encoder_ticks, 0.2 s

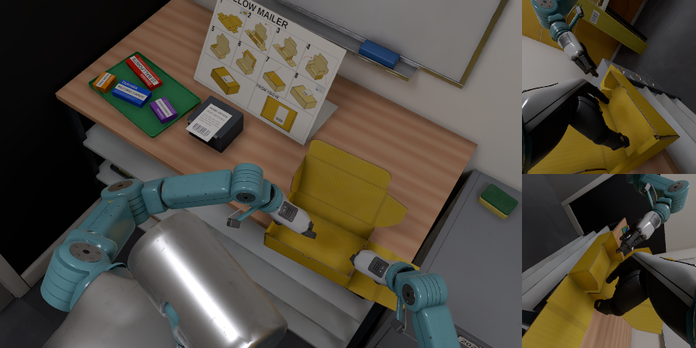R joints 52 47 -45 109 73 -58 -53, 531 -154 867, 46 4 -89, 1 100 5, 25, tips 15 19 124, 15 74 125, 6 44 74. L joints 58 28 -52 107 56 -69 -31, 520 41 866, 36 2 -93, -11 99 -2, 51, tips 15 -1 125, 15 -91 125, 7 -44 74. Torso joints 242. Base. Camera -50 -183 1991, 48 28 -83, 56 -83 4
2640,2579,1532,3293,2880,1386,1441,25,15,19,124,15,74,125,6,44,74,2703,2365,1453,3268,2681,1268,1699,51,15,-1,125,15,-91,125,7,-44,74,242,0,0,2048

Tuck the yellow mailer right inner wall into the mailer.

2555,2675,1584,3311,2958,1478,1325,25,15,19,124,15,74,125,6,44,74,2709,2317,1428,3160,2674,1309,1638,51,15,-1,125,15,-92,125,7,-44,74,242,0,0,2048
